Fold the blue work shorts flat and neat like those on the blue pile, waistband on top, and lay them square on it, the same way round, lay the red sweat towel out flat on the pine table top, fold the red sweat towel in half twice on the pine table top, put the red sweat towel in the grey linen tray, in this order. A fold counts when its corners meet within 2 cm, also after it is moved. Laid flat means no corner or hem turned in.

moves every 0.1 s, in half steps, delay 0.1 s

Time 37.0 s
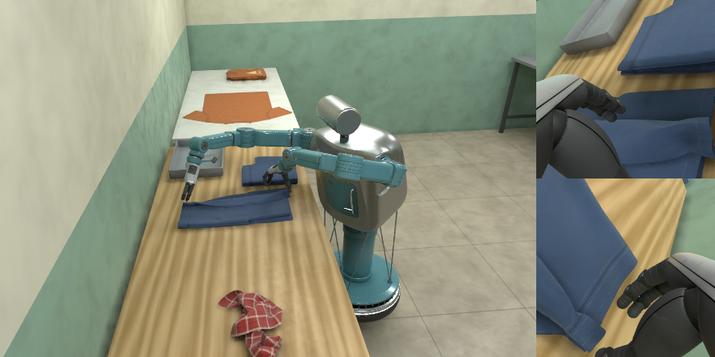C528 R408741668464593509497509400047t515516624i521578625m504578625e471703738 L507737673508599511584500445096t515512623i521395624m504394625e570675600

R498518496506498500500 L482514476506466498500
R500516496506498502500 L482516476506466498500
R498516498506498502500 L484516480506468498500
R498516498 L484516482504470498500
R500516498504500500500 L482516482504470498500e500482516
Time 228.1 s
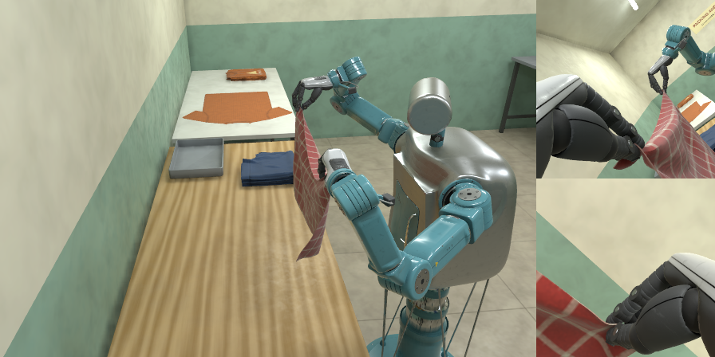C528 R524624607450587496413450493000t514538625i522550625m504549626e574637669 L534623480489571570512570430000t512454624i521450625m501450627e573667442

hold
hold
hold
hold
hold
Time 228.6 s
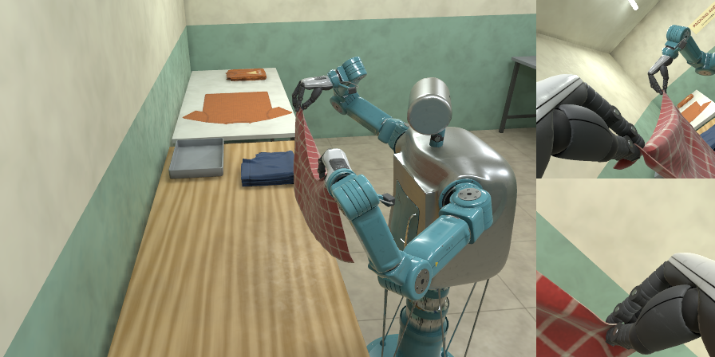C528 R524624607450587496413450493000t514538625i522550625m504549626e574637669 L534623480489571570512570430000t512454624i521450625m501450627e573667442

hold
hold
hold
hold
hold
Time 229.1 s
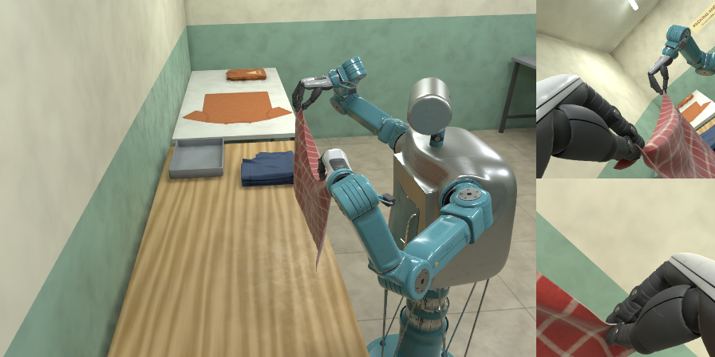C528 R524624607450587496413450493000t514538625i522550625m504549626e574637669 L534623480489571570512570430000t512454624i521450625m501450627e573667442

hold
hold
hold
hold
hold
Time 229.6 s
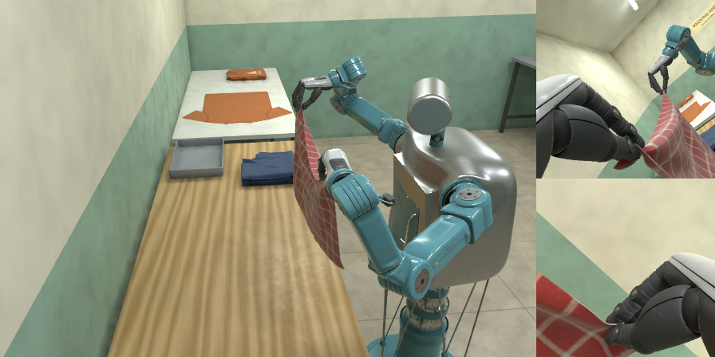C528 R524624607450587496413450493000t514538625i522550625m504549626e574637669 L534623480489571570512570430000t512454624i521450625m501450627e573667442

hold
hold
hold
hold
hold
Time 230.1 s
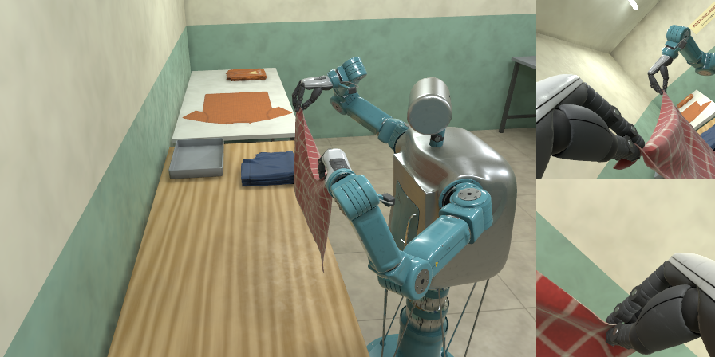C528 R524624607450587496413450493000t514538625i522550625m504549626e574637669 L534623480489571570512570430000t512454624i521450625m501450627e573667442

hold
hold
hold
hold
hold
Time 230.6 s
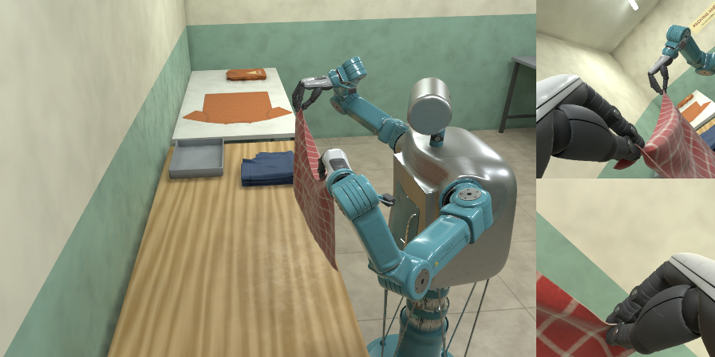C528 R524624607450587496413450493000t514538625i522550625m504549626e574637669 L534623480489571570512570430000t512454624i521450625m501450627e573667442

hold
hold
hold
hold
hold
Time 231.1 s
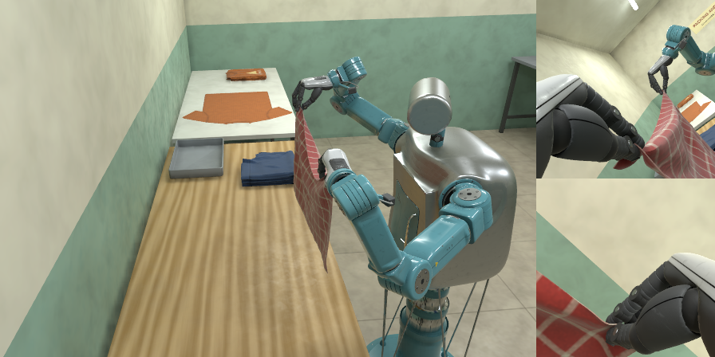C528 R524624607450587496413450493000t514538625i522550625m504549626e574637669 L534623480489571570512570430000t512454624i521450625m501450627e573667442

hold
hold
hold
hold
hold
